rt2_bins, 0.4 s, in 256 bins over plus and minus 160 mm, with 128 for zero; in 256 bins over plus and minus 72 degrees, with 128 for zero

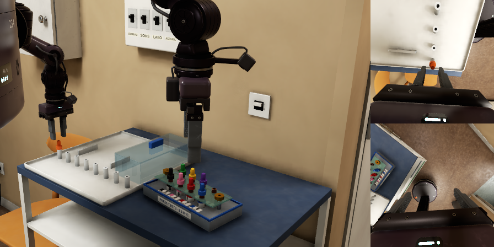R 504 -199 355, 0 0 -100, 0 -100 0, 110. L 85 559 96, 0 0 -100, -67 -74 0, 32. Base. Camera 452 -897 620, 6 95 -31, 100 -5 2

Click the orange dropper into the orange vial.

0 128 128 128 128 128 128 0 128 127 119 128 128 128 180 128 128 128
